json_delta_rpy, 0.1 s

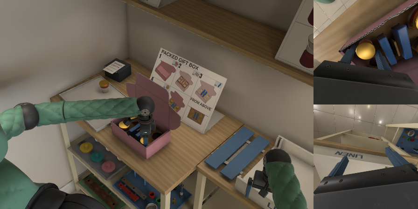R 598 -673 136, 0 0 -100, -1 100 0, 110. L 782 -125 64, 0 0 -100, 93 37 0, 59. Base. Camera -239 -563 1225, 71 27 -65, 36 -93 0

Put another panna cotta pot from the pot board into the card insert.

{"left": {"position": {"x": -0.1, "y": -0.5, "z": 5.4}, "grip": 0.62}}
